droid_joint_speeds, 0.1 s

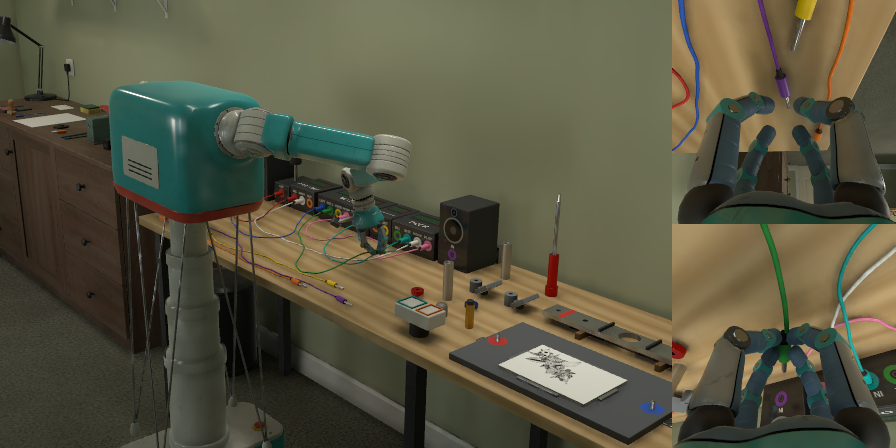R joints 62 63 -85 118 55 -73 63, 408 -294 813, 20 -13 -97, 96 24 17, 13, tips 0 -12 122, 12 0 122, 0 15 123, -14 0 124. L joints 37 69 -71 142 50 -99 125, 237 337 821, 2 30 -95, -74 -64 -22, 28, tips 0 21 123, 21 0 123, 0 -21 123, -21 0 123. Torso joints 456. Base. Camera -1074 -1942 1611, 60 74 -31, 78 -63 0

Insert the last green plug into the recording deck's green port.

[0.26, -0.54, -0.04, -0.58, 0.18, 0.25, -1.22, 1.00, 0.000, 0.000, 0.000, 0.000, 0.000, 0.000, 0.000, 0.000, 0.000, 0.000, 0.000, 0.000, 0.00, 0.00, 0.00, 0.00, 0.00, 0.00, 0.00, 0.77, 0.000, 0.000, 0.000, 0.000, 0.000, 0.000, 0.000, 0.000, 0.000, 0.000, 0.000, 0.000, 0.000, 0.000, 0.000, 0.00]
